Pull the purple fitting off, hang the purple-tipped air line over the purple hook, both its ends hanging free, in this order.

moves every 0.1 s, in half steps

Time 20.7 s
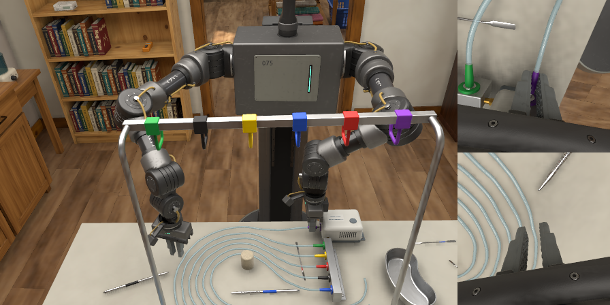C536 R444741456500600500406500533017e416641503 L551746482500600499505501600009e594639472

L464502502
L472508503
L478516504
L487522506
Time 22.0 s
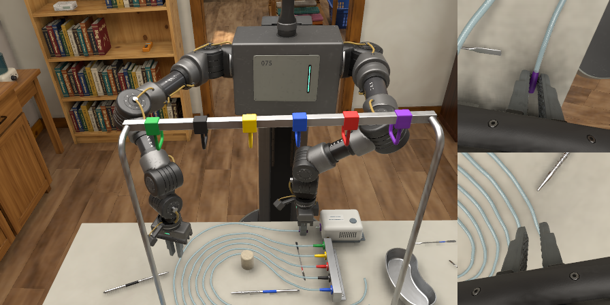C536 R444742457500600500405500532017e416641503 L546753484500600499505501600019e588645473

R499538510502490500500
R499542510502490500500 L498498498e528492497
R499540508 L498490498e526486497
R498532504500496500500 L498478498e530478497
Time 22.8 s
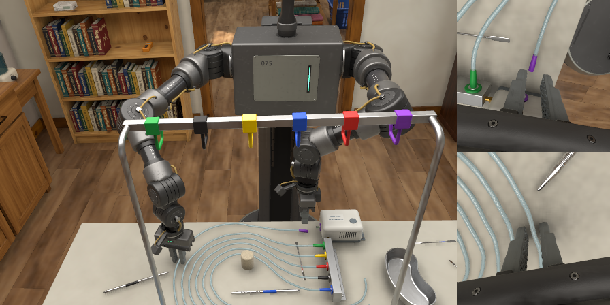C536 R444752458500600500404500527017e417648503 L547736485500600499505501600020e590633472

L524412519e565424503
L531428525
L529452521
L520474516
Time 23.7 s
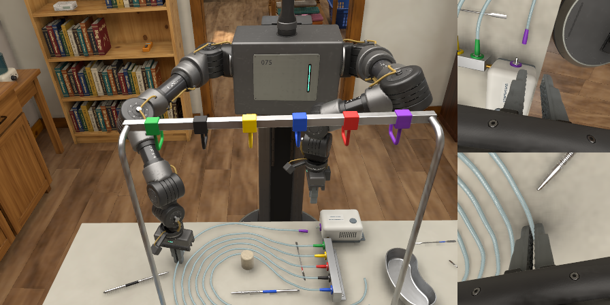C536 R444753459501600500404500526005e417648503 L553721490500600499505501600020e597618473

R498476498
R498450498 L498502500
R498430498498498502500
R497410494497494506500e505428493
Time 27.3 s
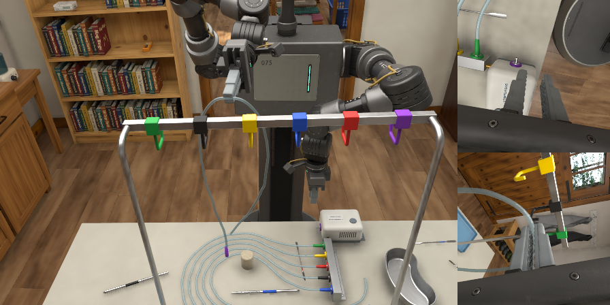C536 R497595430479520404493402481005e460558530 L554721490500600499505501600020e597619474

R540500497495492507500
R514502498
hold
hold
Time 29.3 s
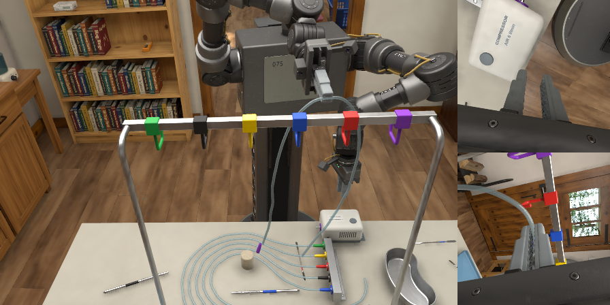C536 R547595424508518402501402482005e483558510 L580722496500600499479501598020e626619492

B502500555
L496502498 B502500542
R494502499 B501500524
R492502497 L496502496
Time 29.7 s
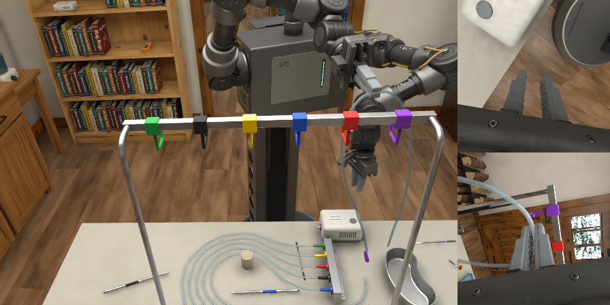C536 R568594426520518404504402483005e493558503 L592721502500600499467501594020e638619503

R487502495 L494502497
hold
hold
hold
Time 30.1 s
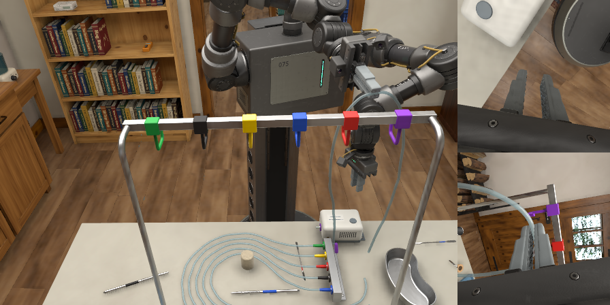C536 R566594426520518404503402483005e493558503 L591721501500600499467501594020e637619503

hold
hold
hold
R494502501 L496500500
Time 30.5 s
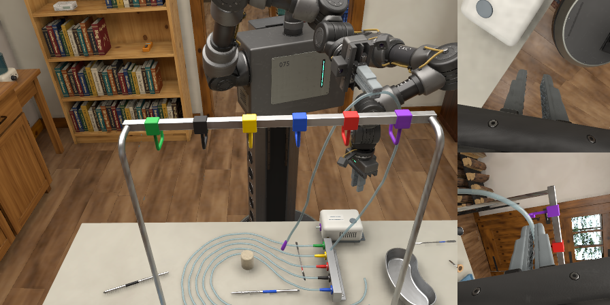C536 R567594426520518404503402483005e493558503 L591722501500600499467501594020e637619503

hold
L498502500
hold
R496502498
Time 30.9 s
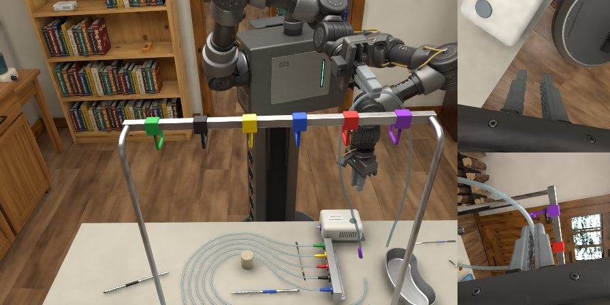C536 R567595426520518404504402483005e493558503 L591722502500600499467501594020e637619503

hold
hold
hold
hold
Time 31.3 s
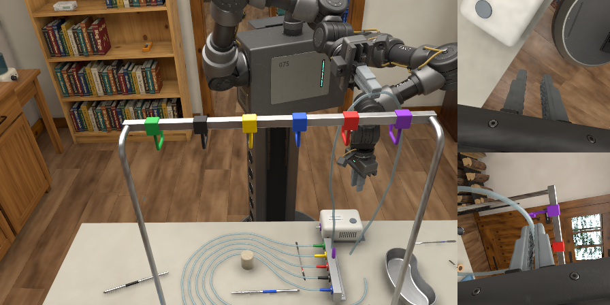C536 R567595426520518404503402483005e493558503 L591722502500600499467501594020e637619503

hold
hold
hold
hold
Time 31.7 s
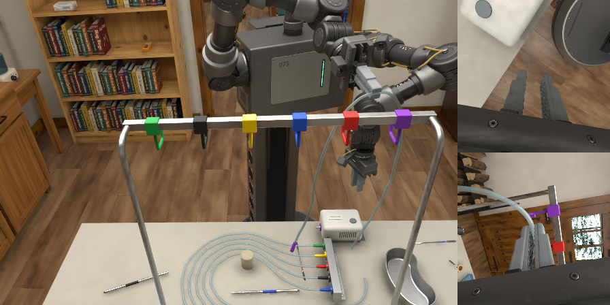C536 R567595426520518404503402483005e493558503 L591722502500600499467501594020e637619503

hold
hold
hold
hold
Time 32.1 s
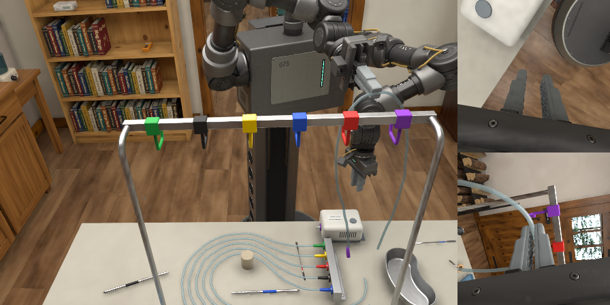C536 R567595426520518404503402483005e493558503 L591722502500600499467501594020e637619503

hold
hold
hold
hold
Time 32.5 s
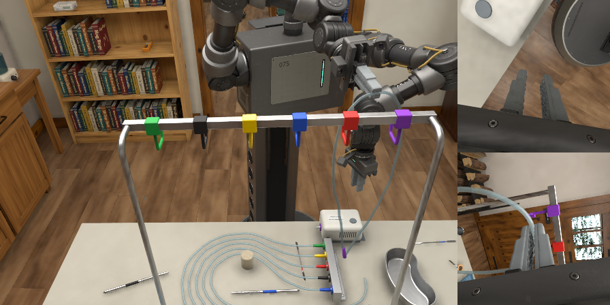C536 R567595426520518404503402483005e493558503 L591722502500600499467501594020e637619503

hold
hold
hold
hold
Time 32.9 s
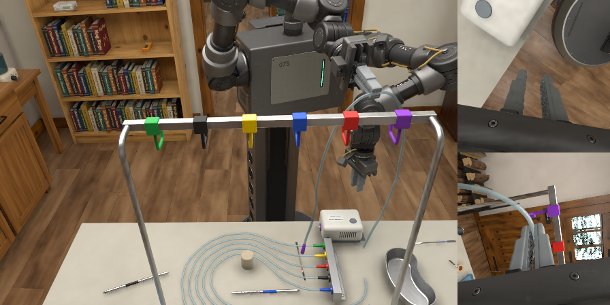C536 R567595426520518404503402483005e493558503 L591722502500600499467501594020e637619503

hold
hold
hold
hold
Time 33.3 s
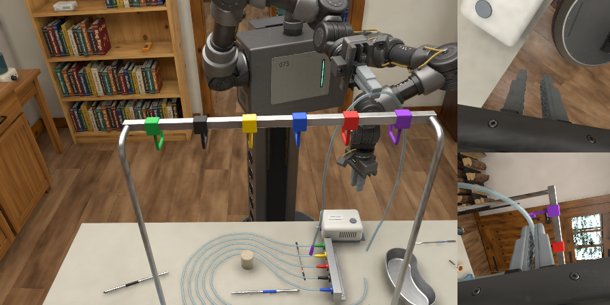C536 R567595426520518404503402483005e493558503 L591722502500600499467501594020e637619503

hold
hold
hold
hold
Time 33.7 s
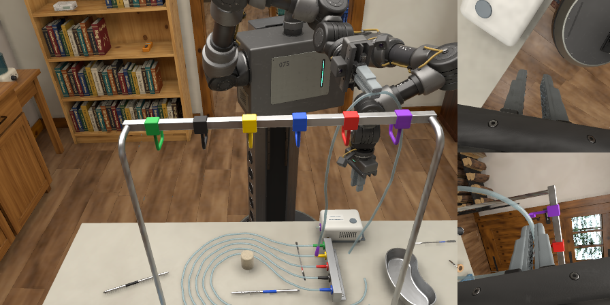C536 R567595426520518404503402483005e493558503 L591722502500600499467501594020e637619503

hold
hold
hold
hold
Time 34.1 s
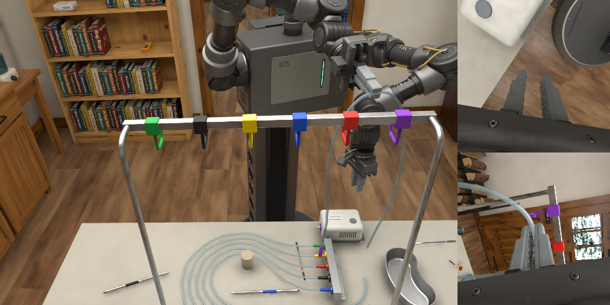C536 R567595426520518404503402483005e493558503 L591722502500600499467501594020e637619503

hold
hold
hold
hold
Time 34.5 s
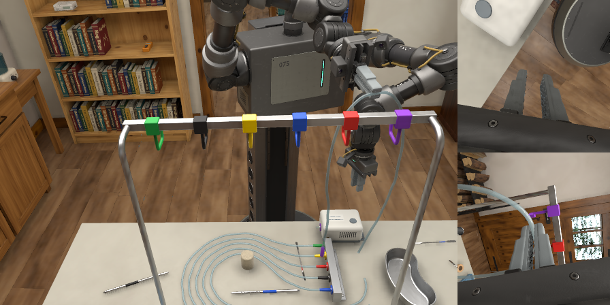C536 R567595426520518404503402483005e493558503 L591722502500600499467501594020e637619503

hold
hold
hold
hold
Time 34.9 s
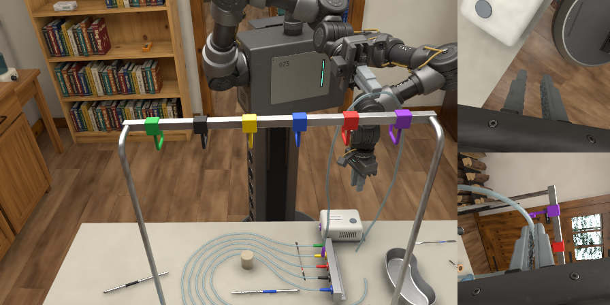C536 R567595426520518404503402483005e493558503 L591722502500600499467501594020e637619503

hold
hold
hold
hold
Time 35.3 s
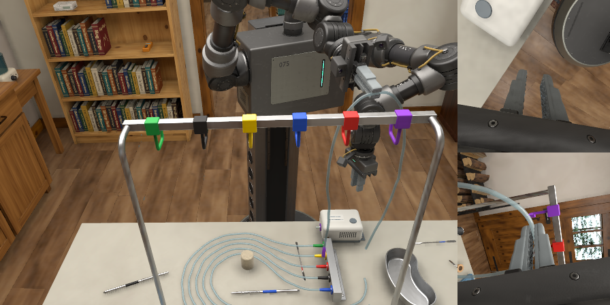C536 R567595426520518404503402483005e493558503 L591722502500600499467501594020e637619503

hold
hold
hold
hold
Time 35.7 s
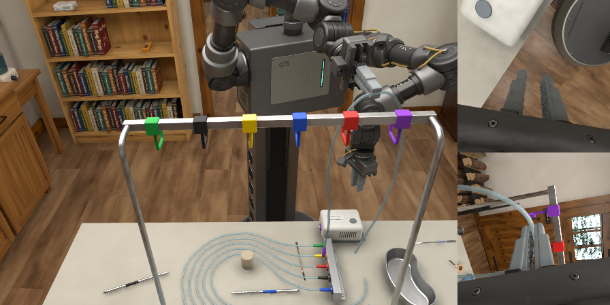C536 R567595426520518404503402483005e493558503 L591722502500600499467501594020e637619503

hold
R501502490
R509502477
R519502458
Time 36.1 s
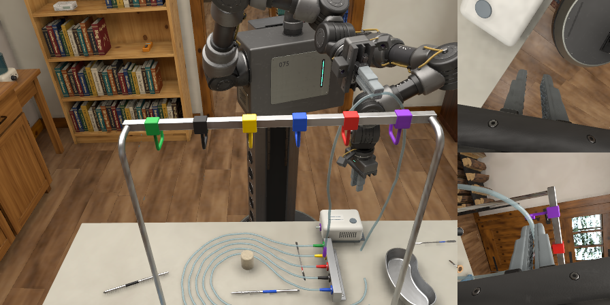C536 R568594424520518404503402483005e494559502 L591721502500600499467501594020e637619503

R528502445500498500500
R525502439
R518502442e559526487
R506502447e553522490
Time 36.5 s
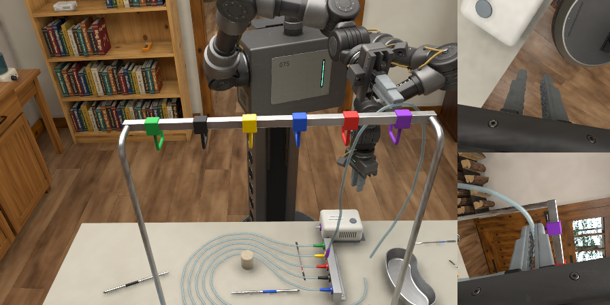C536 R574595413521518404504402482005e498564496 L591722501500600499467501594020e637619503

R499500452e547522491
R495506454e543522489
R493512458
R495520470
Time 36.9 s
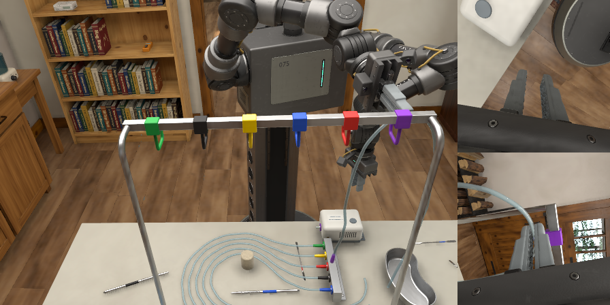C536 R574595403521518404504402482005e499568492 L591721502500600499467501594020e637619503

R494526485
R495528493
R496524496
R496516498
